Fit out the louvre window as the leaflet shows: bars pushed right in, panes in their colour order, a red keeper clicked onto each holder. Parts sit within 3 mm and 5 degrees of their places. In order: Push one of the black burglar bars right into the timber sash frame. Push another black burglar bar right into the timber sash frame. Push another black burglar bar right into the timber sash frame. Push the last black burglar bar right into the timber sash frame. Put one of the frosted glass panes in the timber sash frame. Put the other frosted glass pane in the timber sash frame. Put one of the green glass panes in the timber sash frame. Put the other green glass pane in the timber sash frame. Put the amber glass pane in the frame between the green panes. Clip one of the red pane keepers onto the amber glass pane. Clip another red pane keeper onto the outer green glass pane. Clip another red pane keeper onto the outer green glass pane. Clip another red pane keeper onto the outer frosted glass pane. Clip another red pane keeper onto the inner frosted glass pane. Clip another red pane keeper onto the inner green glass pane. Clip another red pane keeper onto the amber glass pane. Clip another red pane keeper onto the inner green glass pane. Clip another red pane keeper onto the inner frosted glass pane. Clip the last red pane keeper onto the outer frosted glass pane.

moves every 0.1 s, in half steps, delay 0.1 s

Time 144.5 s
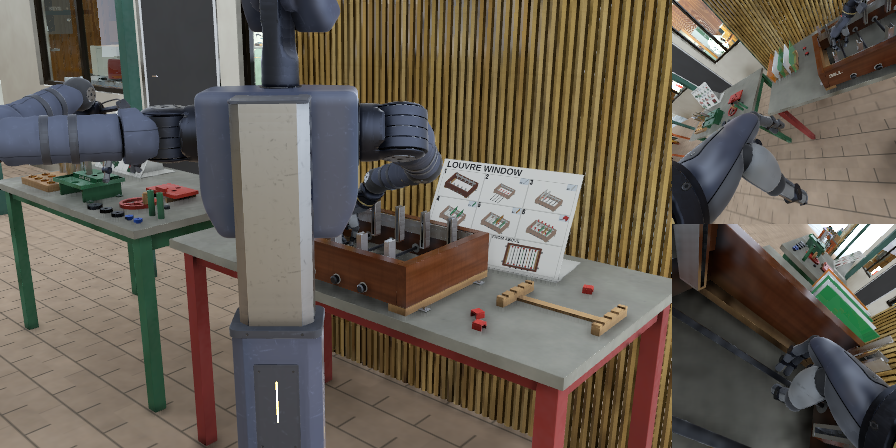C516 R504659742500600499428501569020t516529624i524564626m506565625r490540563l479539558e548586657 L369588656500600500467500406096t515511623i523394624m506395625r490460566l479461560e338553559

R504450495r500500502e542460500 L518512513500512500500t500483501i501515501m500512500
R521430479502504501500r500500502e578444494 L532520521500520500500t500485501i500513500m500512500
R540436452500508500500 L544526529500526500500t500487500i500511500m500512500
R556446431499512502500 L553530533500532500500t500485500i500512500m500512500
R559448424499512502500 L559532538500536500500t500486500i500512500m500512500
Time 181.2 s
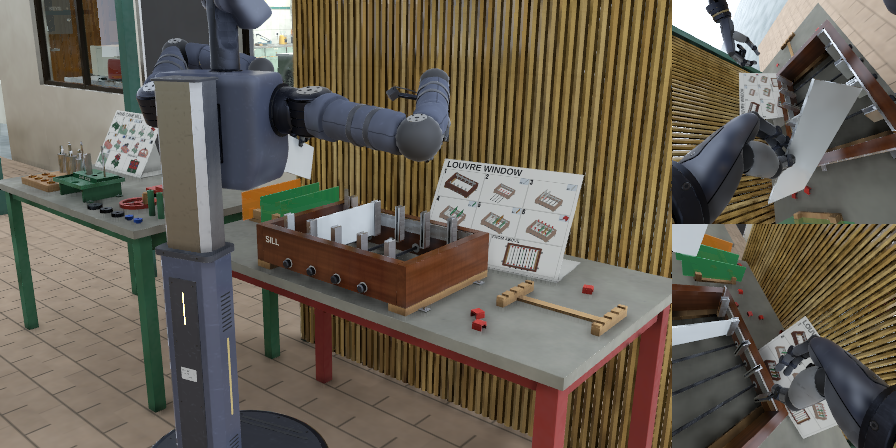C516 R557588700500600500516500599020t516529624i524564626m506565625r490540566l479539559e539560600 L469585750507595529411493545000t517461625i524444626m505448624r490457556l478458551e379527789

L454498538506502507500e443502494
L454498538506502507500t494486494m500505498e446504493
L454500538507500508500e449502492
L456504539507500508500e450504490
L457510535506502507500e452508489
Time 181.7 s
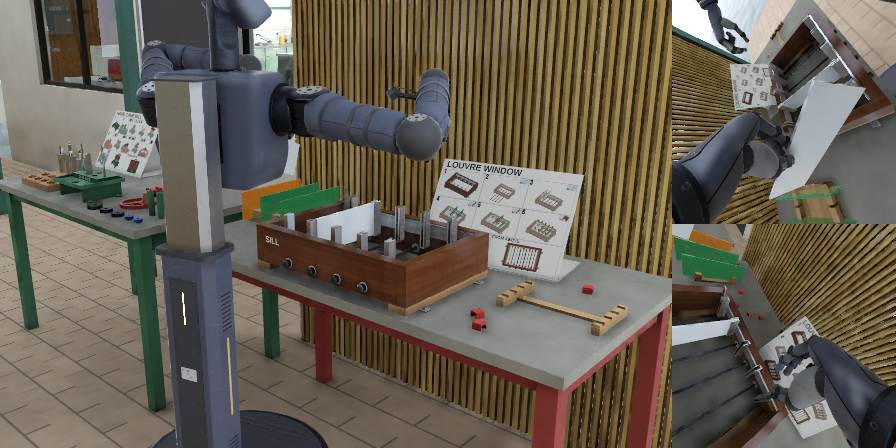C516 R557588700500600500516500599020t516529624i524564626m506565625r490540566l479539559e539560600 L457585761502594535413484546000t516461624i524444626m505448625r490457556l478458551e364528787

L467522529505502504500
L476536520505500504500
L487548509
L497552503
L500552500
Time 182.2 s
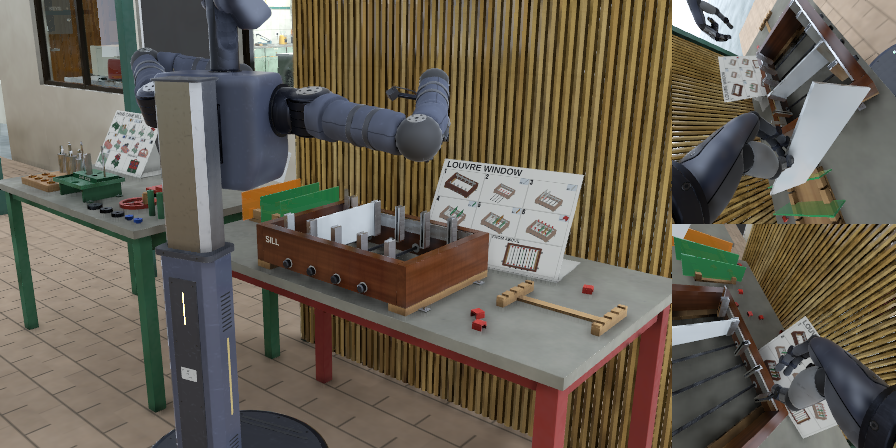C516 R557588700500600500516500599020t516529624i524564626m506565625r490540566l479539559e539561600 L450594767499593538414480546000t515461624i524445626m505447625r490457556l478458551e356533786

L501552498
L499552497
L499554497e510522507
L501554498e510520507
L501552498e508522506
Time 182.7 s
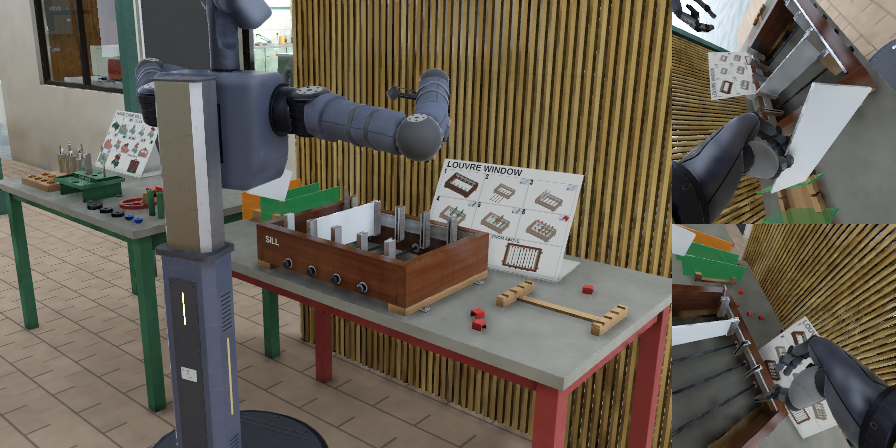C516 R557588700500600500516500599020t516529624i524564626m506565625r490540566l479539559e539560600 L450608767498593538414480546000t515461624i524445626m506447625r490457556l478458551e358541789

L498552499e502526505
L498552499e505526504
L498552499e505528504
L500552500e505528504
L501548498e507526503
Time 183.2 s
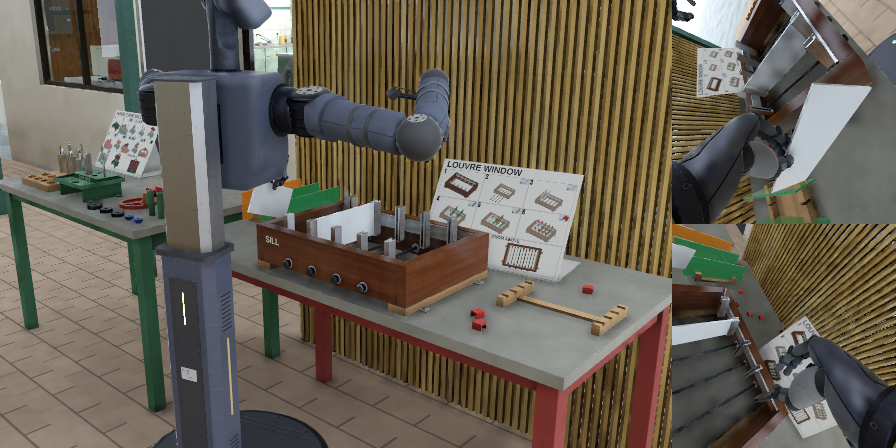C516 R557588700500600500516500599020t516529624i524564626m506565625r490540566l479539559e539561600 L450622767498593538413480546000t515461624i524445626m506447625r490457556l478458551e360549790

L501540498e505522503
L499524497e499510502
L498508499t496487495i498507497
hold
hold
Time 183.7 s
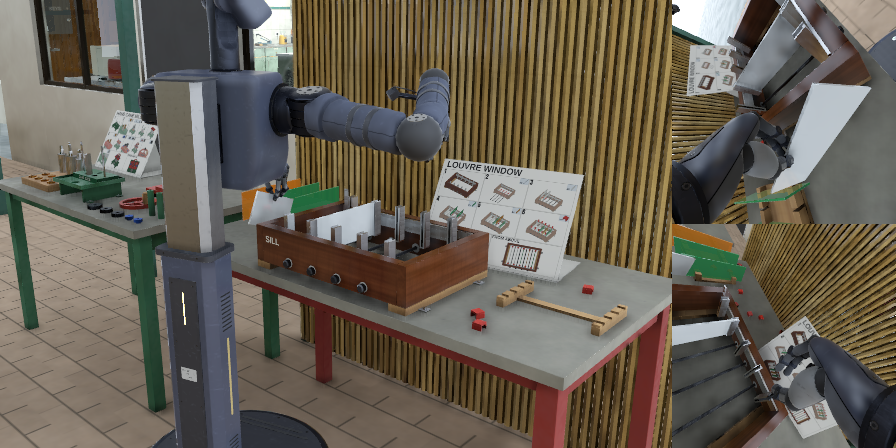C516 R557588700500600500516500599020t516529624i524564626m506565625r490540566l479539559e539560600 L450629767499592538414480546000t514461624i523445626m506447625r490457556l478458551e361555791

hold
hold
hold
L498502499500504496500
L497504501497508492500
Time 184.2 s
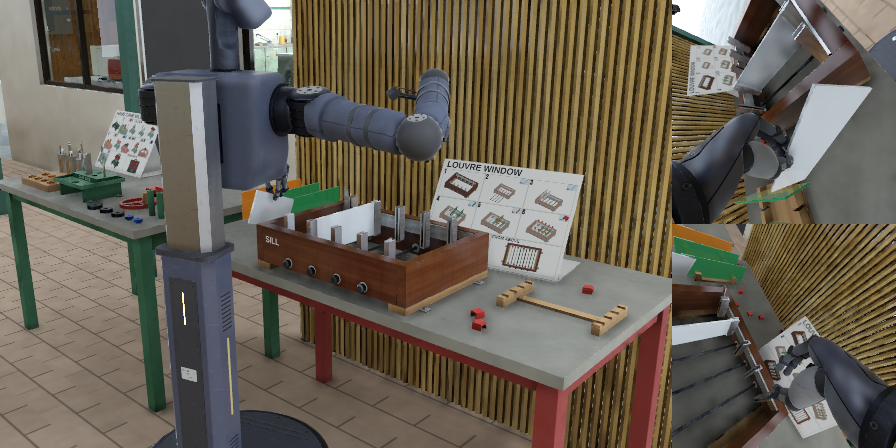C516 R557588700500600500516500599020t516529624i524564626m506565625r490540566l479539559e539560600 L450629767499592538414480546000t514461624i523445626m506447625r490457556l478458551e361554791

L497508503494514489500
L495512506492518488500
L493512506493518486500
L495512506493516486500
L497512503495510491500
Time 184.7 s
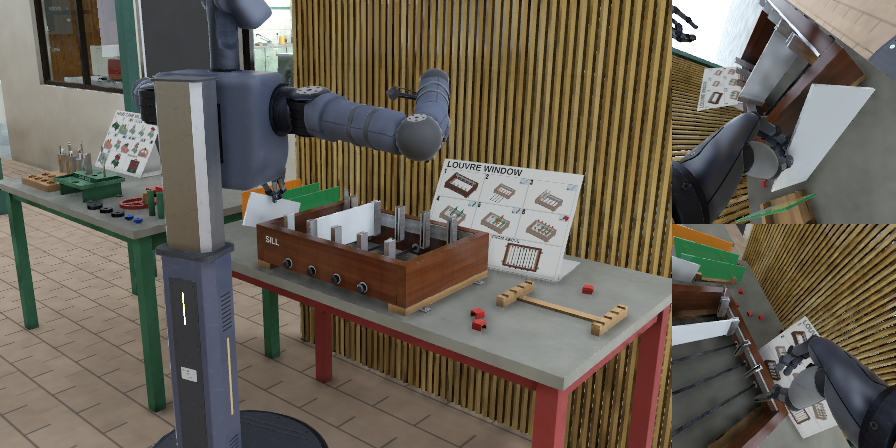C516 R557588700500600500516500599020t516529624i524564626m506565625r490540566l479539559e539560600 L449632768515594532419493559000t514461624i523445625m506447625r490457556l478458551e354555789

L499512502
L496514494495500502500
L494514489489496506500
L493516486485494509500
L491518485484494510500
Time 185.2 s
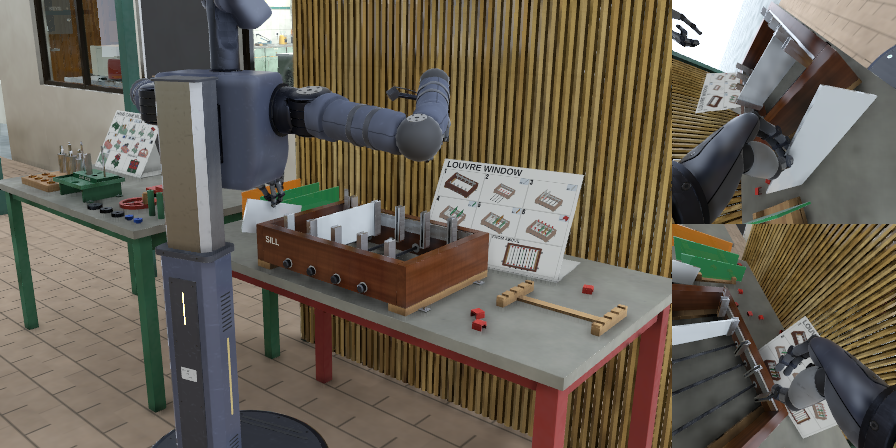C516 R557588700500600500516500599020t516529624i524564626m506565625r490540566l479539559e539560600 L448635766515596525420497560000t514461624i523445625m506447625r490457556l478458551e353556788

L491518487484496510500
L491520487485496509500e512496503
L492522488483494508500
L492522488482494510500t499487495
L492520490485496509500
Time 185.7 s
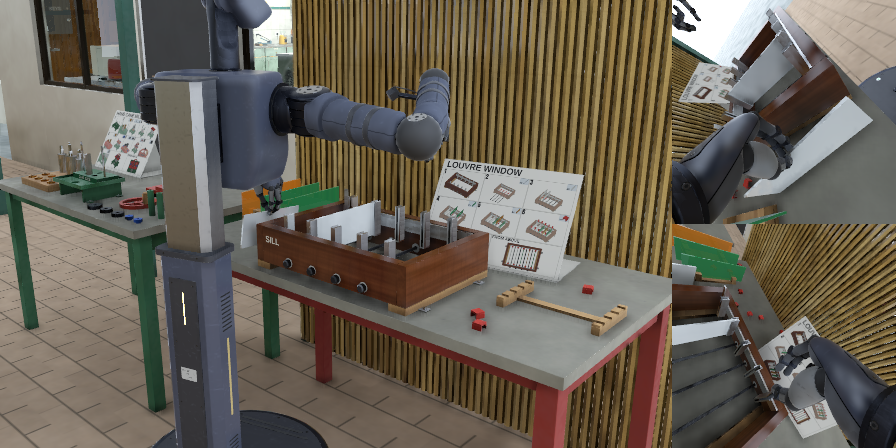C516 R557588700500600500516500599020t516529624i524564626m506565625r490540566l479539559e539560600 L446641762506599511417499556000t512461624i523446625m506447625r490457556l478458551e356556789

L493518490486496507500
L496516494489496506500t501487496
L496514494491496505500
L497514497
L498518499t502490497i500504499m500505498
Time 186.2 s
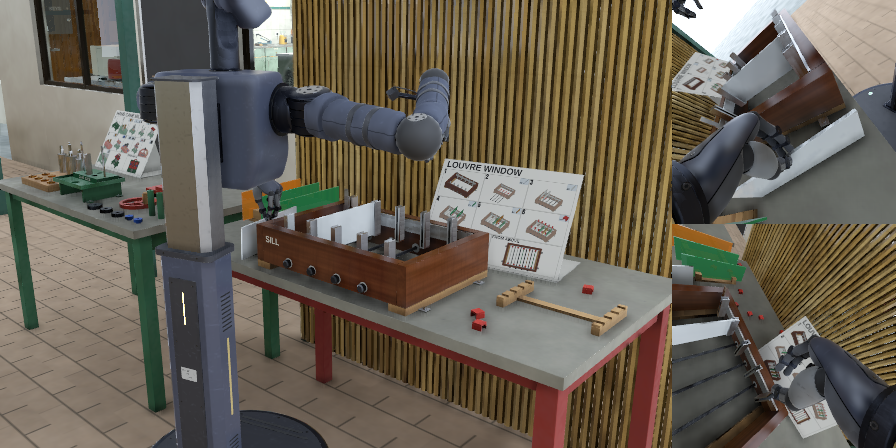C516 R557588700500600500516500599020t516529624i524564626m506565625r490540566l479539559e539560600 L444645760501600501416500554000t511462624i523446625m506447625r490457556l478458551e357559790

L500520504t501497499i500501499m500502499
L504518511t500501500i500499500m500499500
L508514517t500502500i500498500m500498500
L508510517t499503500i500496500m500497500
L505506509t500504500i500495500m500496500
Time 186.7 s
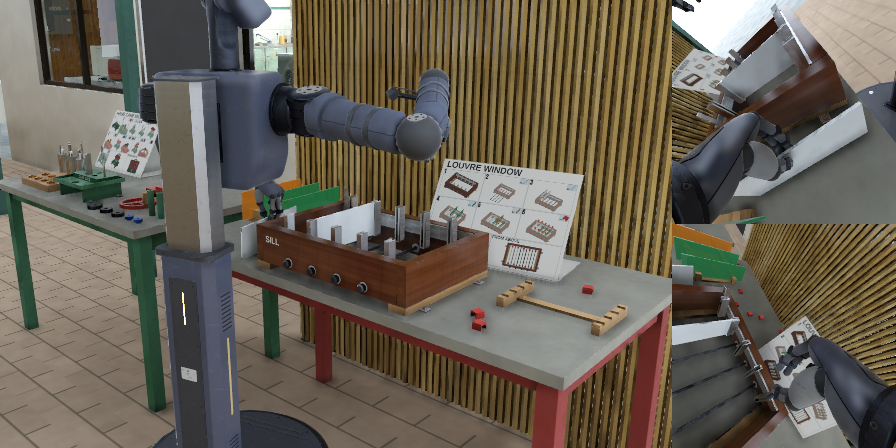C516 R557588699500600500516500599020t516529624i524564626m506565625r490540566l479539559e539560600 L445647762500600500416500554004t512464625i523445625m506445625r490457556l478458551e359561790

Lt501504500i500495500m500495500r500502504l500502504
Lt502502500m500496500r500501503l500501503
Lt502501500r500502507l501502506
Lt502500500r500501504l501500503
Lr500500504l500500503
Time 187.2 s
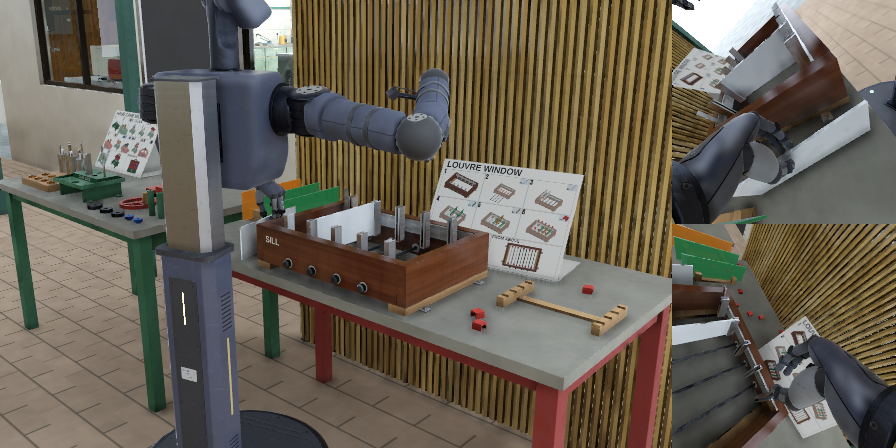C516 R557588700500600500516500599020t516529624i524564626m506565625r490540566l479539559e539560600 L446648763500600500416500554013t514468624i523439625m506439625r490459561l478460556e359562790

Lr500500502l500500502
Lr500500502
Lr500500502
L499502506498498499500r500500502l501500501
L497504512498496499500t501495500i501503500m500504500r500501501
Li501504500r500501501
